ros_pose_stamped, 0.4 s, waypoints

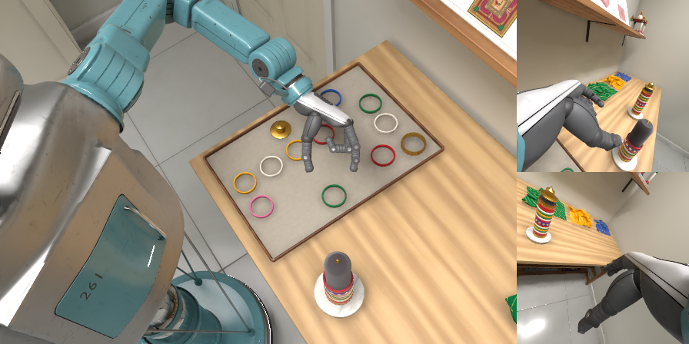R 527 -316 305, 0 0 -100, 99 15 0, 96, tips 15 -12 123, 21 106 124, 4 106 125. L 375 324 303, 26 -76 -60, -94 -33 0, 44, tips 15 -6 124, 15 -87 126, 6 -44 74. Base. Camera 536 -84 1119, -31 38 -87, 91 38 -15
right_pose: {position: {x: 0.5268, y: -0.3160, z: 0.3055}, orientation: {x: 0.650, y: 0.760, z: 0.000, w: 0.000}}
right_gripper: {position: 0.0960}
right_thumb: {thumb_x: 0.0150, thumb_y: -0.0120, thumb_z: 0.1231}
right_index: {index_x: 0.0212, index_y: 0.1056, index_z: 0.1243}
right_middle: {middle_x: 0.0040, middle_y: 0.1063, middle_z: 0.1253}
left_pose: {position: {x: 0.3747, y: 0.3241, z: 0.3033}, orientation: {x: 0.730, y: -0.517, z: 0.364, w: 0.260}}
left_gripper: {position: 0.0437}
left_thumb: {thumb_x: 0.0151, thumb_y: -0.0064, thumb_z: 0.1243}
left_index: {index_x: 0.0150, index_y: -0.0866, index_z: 0.1257}
left_middle: {middle_x: 0.0064, middle_y: -0.0436, middle_z: 0.0741}
base: {forward: 0.0000, left: 0.0000, turn_left: 0.000}

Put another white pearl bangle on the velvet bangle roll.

right_pose: {position: {x: 0.5264, y: -0.3160, z: 0.3056}, orientation: {x: 0.650, y: 0.760, z: -0.001, w: 0.001}}
left_pose: {position: {x: 0.2848, y: 0.3857, z: 0.1915}, orientation: {x: 0.728, y: -0.519, z: 0.364, w: 0.260}}
left_gripper: {position: 0.0442}
left_thumb: {thumb_x: 0.0150, thumb_y: -0.0065, thumb_z: 0.1243}
left_index: {index_x: 0.0150, index_y: -0.0865, index_z: 0.1258}
left_middle: {middle_x: 0.0064, middle_y: -0.0436, middle_z: 0.0737}
base: {forward: -0.0001, left: 0.0000, turn_left: 0.000}
